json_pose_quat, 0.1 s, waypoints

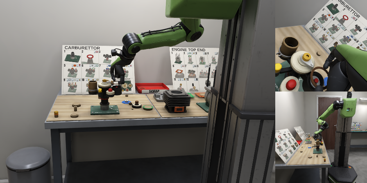R 289 -405 132, 1 -1 -100, 48 -88 2, 27, tips 16 18 107, 16 76 108, 6 44 71, -10 40 63. Base. Camera 220 719 414, -2 -96 -27, -100 1 4
{"arm": {"position": [0.289, -0.405, 0.132], "rotation": [0.008, 0.969, 0.246, 0.001], "gripper": 0.027, "thumb": [0.016, 0.018, 0.107], "index": [0.016, 0.076, 0.108], "middle": [0.006, 0.044, 0.071], "ring": [-0.010, 0.040, 0.063]}, "base": [0.000, 0.000, 0.000]}

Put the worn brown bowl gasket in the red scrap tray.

{"arm": {"position": [0.289, -0.405, 0.134], "gripper": 0.025, "thumb": [0.016, 0.019, 0.106], "index": [0.016, 0.075, 0.108]}}
